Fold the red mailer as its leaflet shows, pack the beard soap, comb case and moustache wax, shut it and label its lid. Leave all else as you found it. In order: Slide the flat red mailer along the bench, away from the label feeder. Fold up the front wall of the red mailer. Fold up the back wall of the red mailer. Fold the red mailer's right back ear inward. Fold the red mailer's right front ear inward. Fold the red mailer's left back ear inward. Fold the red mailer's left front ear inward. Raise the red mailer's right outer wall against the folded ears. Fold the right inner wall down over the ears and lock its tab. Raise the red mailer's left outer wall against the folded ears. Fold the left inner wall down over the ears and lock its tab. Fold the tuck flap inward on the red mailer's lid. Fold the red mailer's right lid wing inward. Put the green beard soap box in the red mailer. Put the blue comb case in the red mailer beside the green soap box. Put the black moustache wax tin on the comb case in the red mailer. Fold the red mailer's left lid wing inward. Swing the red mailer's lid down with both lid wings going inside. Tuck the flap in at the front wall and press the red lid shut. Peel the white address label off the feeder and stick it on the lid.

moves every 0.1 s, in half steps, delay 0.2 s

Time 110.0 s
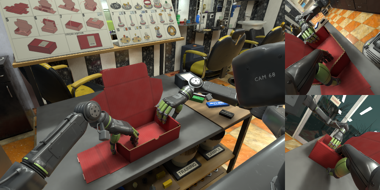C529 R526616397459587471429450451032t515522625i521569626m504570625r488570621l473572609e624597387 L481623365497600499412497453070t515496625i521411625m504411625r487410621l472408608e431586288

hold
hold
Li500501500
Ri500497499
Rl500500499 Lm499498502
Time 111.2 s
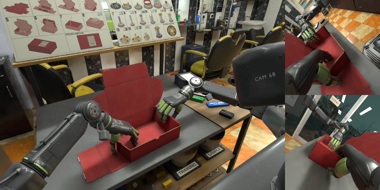C529 R526616397459587471429450451030t515524624i521569625m504570625r488570621l473572609e624597387 L481623365497600500412498453070t515496625i521411625m504410625r487410621l472408608e431586288

hold
Ri500498499
hold
Lm499500501
R500498498502500498500 Lm500501501
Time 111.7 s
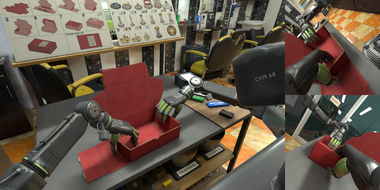C529 R526616397459586471429450451031t515524624i521569625m504570625r488570621l473572610e624597387 L481623365497600500412498453071t515496625i521411625m504409625r487410621l472408608e431586288

R500498498504500496500
R500496500504500496500i500498500
R500498498
R500498498 Lm500502502
hold
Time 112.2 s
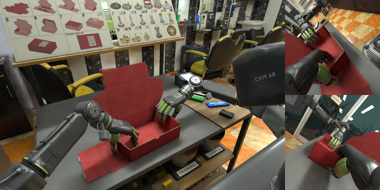C529 R526616397461588473427453450031t515524624i521570625m504570625r488570621l473572610e624596388 L481623365497600500412498453071t515496625i521411625m504409625r487410621l472408608e431586288

Lm500503502
hold
Lm500503501
Ri499498500
hold
Lm500504501
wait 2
Ri500497499
R502498498
Ri501497499 Lm501504501
Lm501505501
hold
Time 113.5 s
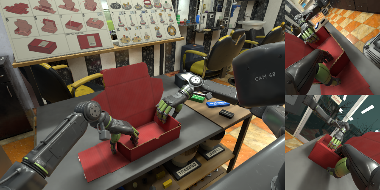C529 R526616397461588473428453450031t515524624i520569625m504570625r488570621l473572610e624596388 L481623365497600500412498452071t515496625i521411625m504410625r487410621l472408608e431586288

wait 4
Lm500506502
hold
hold
Lm500506501
Ri499497500
hold
hold
hold
Rt501513500i500500499m500494501r499494501l499492500
Ri501494500m500492500r499492500l500489499
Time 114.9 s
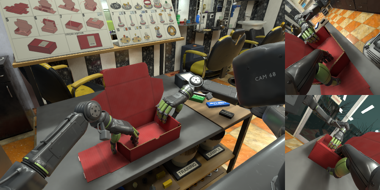C529 R527616397461588473427453450031t515524624i521569626m504570625r488570621l473572610e624596388 L481623365497600500412498453070t515496625i521411625m504410626r487410621l472408608e431586288

Rt501513500m500492500r499492500l500489498
R500500500t501507500i501495501m500491498r500490498l501489498 Lm500505500
Rt501513498m500490498r500490497l501489498
Rt501519495m500490496r501490497l501489497
Rt501522493m500489495r502489496l502489497 Lm501506501
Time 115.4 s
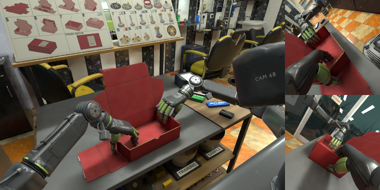C529 R527616397461588473428453450014t516534626i522564626m504562626r486562622l472564609e624596388 L481623365497600500412498453070t515496625i521411625m504410625r487410621l472408608e431586288

Rt501521493m501489494
Rt500521493m501490495 Li500501500
Rt499521493
hold
Lm501507501
R502500502500506500500t500507498i499492499m500502501r500502501l501499501
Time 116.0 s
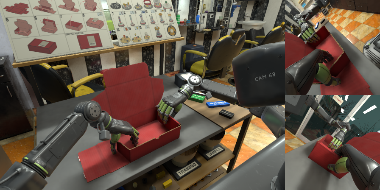C529 R527615396462589473428454448010t515534626i522563626m504556624r487556620l471560609e623595388 L481623365497600500412498452071t515496625i521410625m504410625r487410621l472408608e431586288

R500502502503506494500
R498502500509506487500i499496499
R498504500510504483500t501518494i500495498m501496498r501498499l501496499e498474504 Lm500507501
R498504500510502483500t502529489i499490496m501492497r501496499l501496499
R498502500507502489500t503535484i499485494m501489495r501494498l501496499
hold
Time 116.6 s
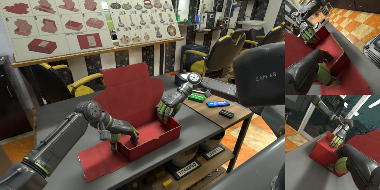C529 R527616397470593479424464446008t516536625i521559626m504558625r487559621l472561610e623591389 L481623365497600500412498452070t515496625i521411625m504410625r487410621l472408608e431586288

Rt502532485l500496499
Rr501494498
R500502498498502502500m500489495
R502502500491504511500l501496499
R506504501484504522500
R508504503481504526500
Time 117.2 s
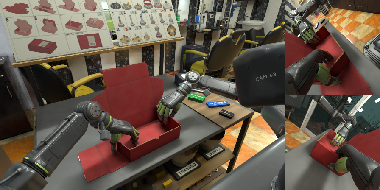C529 R527616397474595483422469445004t516539625i521558625m504558625r488558621l471560610e622590389 L481623365497600500412498452070t515496625i521411625m504410625r487410621l472408608e431586288

R511506505481504526500
R511510505486506522500
R508518503490506517500i500486495m501491495
R508524503489504515500 Lm501509501
R508530503488504515500t504535483i500483494m501493496r500496499l502494499
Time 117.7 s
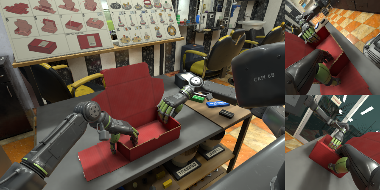C529 R527616397460587472429451450007t515537625i520560625m503557625r488557622l471564610e625596387 L481623365498600500412498452071t515496625i521411625m503409625r487410621l472408608e431586288

Lm502510501
hold
Rl502494499 Li500499500
Lm502511501
R508528501t503531486i498483495m501492497l501494499
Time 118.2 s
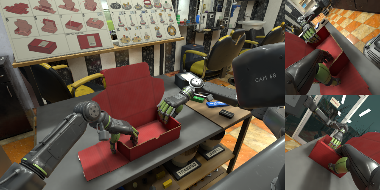C529 R527616397457586471430448451007t516538625i522562625m503558625r487558622l471568610e625598387 L481623365498600501412498452071t515496625i521411625m503409625r487410621l472408608e431586288

R506530501t502526490i498485496m501494498l501496499
R506532501t502522492i499487497m501495498r500496498
R506534501t501519493i500487497l501497499
R506536501t501517494i500487497m500495498r501496499l501498500
R506540499491504513500t501515495i499487497m500496498r501497499l501498500 Lm501504501
R504544500491504513500t501514496i499487498l501498500 Lm501503501
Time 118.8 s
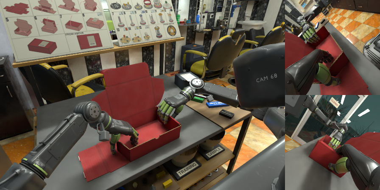C529 R527617397456585470430447452009t515539624i521566626m504559626r487559622l471570609e625598387 L481623364497600500412498452068t515496625i521410625m505415625r487410621l472408608e431586288

R504548500491502513500t501513497l501498500 Lm500502501
R504550500491502511500t501512497l502498500
R504552500491502509500m500495499r500496499l502498500 Lm500501501
R500502504500500500500i500482497l501498500 L500502504500500500500i500501500m500500501
Rl501499500 Lm501499501
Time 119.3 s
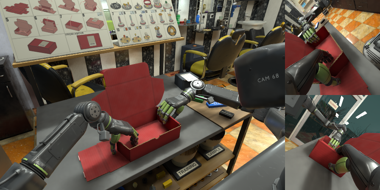C529 R527617397453583469432444453012t515539624i521572627m504560626r487561623l471575609e626600386 L481623364497600500412497452068t515496625i521410625m505415625r487410621l472408608e431586288

Lm500498501
Rt500514496i499490498m500497498l501499500 Lm500497501
R502508502 L500502500
R502510502t500508498i500494499m500498499r500498499l500499500 Lm499496501
R502512502495500509500t500501500i500499500m500499500r500499500l500501500 Lm499495500
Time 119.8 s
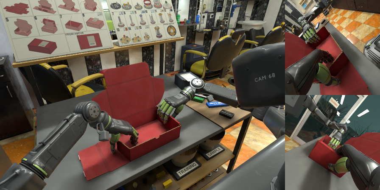C529 R527616397456585471430447452010t516537625i521567626m504559626r487559623l472575609e626599387 L481623365498600501412499452068t515496625i521411625m505415626r487410621l472408608e431586288

R504516504493502509500t500498500i500501500m500502500r500502500l500503500 Lm499494500
R506518503493502509500t500495500i500502500m500504500r500504500l500504500 Lm499494500
R506520503495502509500l500504500 Lm499494500
R508520503495502507500
R510524503495502507500i500495499
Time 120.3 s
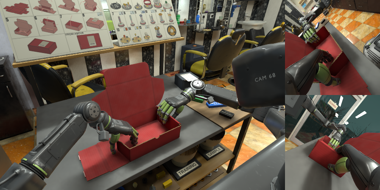C529 R527617397453583469431444454016t516536625i521573627m504561627r487562623l472577609e626600386 L480623365498600501412498452069t515496625i521411625m504412625r487410621l472408608e431586288

R510532503493502507500i500493499
R511540505491502509500i500491499l500497500
R511548505491500509500t500504499i499493499m500497499r501496498l501497501 Lm500498501
R513554505493500507500t500510497i499490499m501495498 Lm500499501
Rt501516494i499486498m501493497l501495501
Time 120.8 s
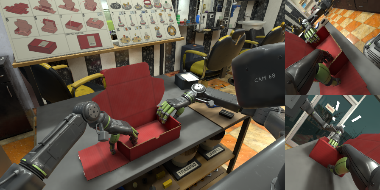C529 R527618397446577466436436457024t516532625i522578626m504564626r487567623l472583608e627604385 L480623364498600501412498452071t515496625i521411625m504409625r487410621l472408608e431586288

R503502506500500500500t502524490i500481497m501490496r501496499l501495501 L503500506500500500500m500500501
Rt502527489i500479497
Rr501497499l501496501
Ri500488499
Ri500489499 Lt500499500m500498500
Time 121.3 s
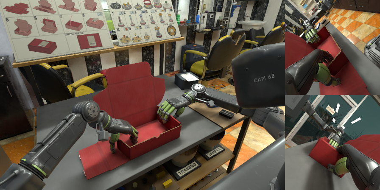C529 R527618398445577466438436455017t516535624i521573624m504561625r487564621l472583609e627604385 L480622365498600502412499452071t515496625i521411625m503410626r487410621l472408608e431586288

Rt501524490i500490499l500498500 L500504500
R504504502500502496500t501523491i499490499m500494498r500499500l500499500 L500508500m501499500
R506500503504504483500t501522492 L502514500
R504496504510504477500i499491499l500498500 L502518500
R503494506513504472500t502517493i500493499 L502520498
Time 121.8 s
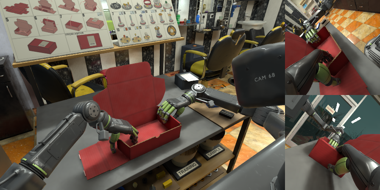C529 R527618398447578467436438455016t516535624i521572624m504561625r488564621l473583609e627604385 L480622365498600502412499452070t515496625i521411625m504410625r487410621l472408608e431586288

R497494510513504472500t501513495i500497500m500493497r500497499l499497500e487460513 L500522498i500499500m500499501
R491494513515502472500t501506498i500500501m500493497r500496499l500498500e478456516
R491494513512502481500t500502499i500503501m500494497l500498500
R495496511t499500500i500500501r500498499l500498500
Rt498499500i500501500r500499500
